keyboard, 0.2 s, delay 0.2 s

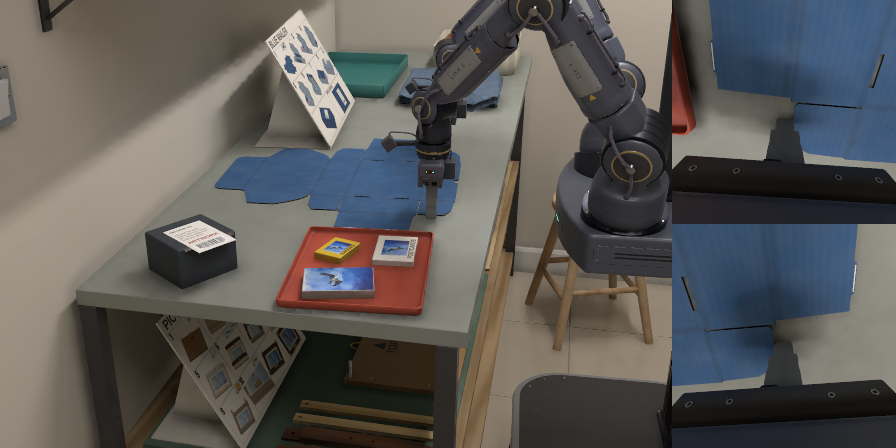R 250 698 2032, 0 100 0, 18 0 98, 0. L 175 698 1634, 0 100 0, 18 0 98, 0. Base. Camera 1540, -1 40 92, 100 2 0

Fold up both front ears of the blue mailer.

R> r12 s2 L> d1 r12 w2
